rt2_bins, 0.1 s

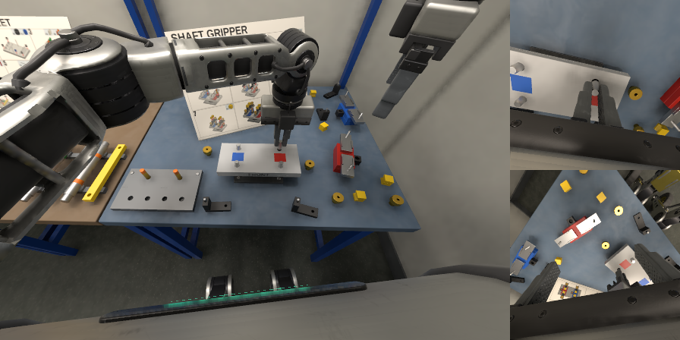R 375 -270 261, 0 0 -100, -77 64 0, 110. L 442 -110 92, 0 0 -100, -12 -99 0, 11. Base. Head -6 54. Camera 112 -7 428, 58 -6 -81, -10 -100 0

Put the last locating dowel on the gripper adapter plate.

0 128 128 128 128 128 128 0 128 128 126 128 128 128 255 128 128 128 128 128
